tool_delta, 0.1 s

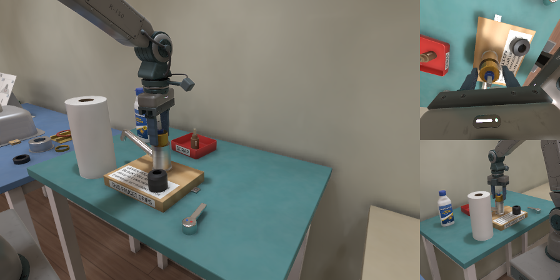R -133 254 639, 0 100 0, -28 0 -96, 56. Camera 385, 0 38 92, 100 -1 0

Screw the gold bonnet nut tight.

R500500500500500500460
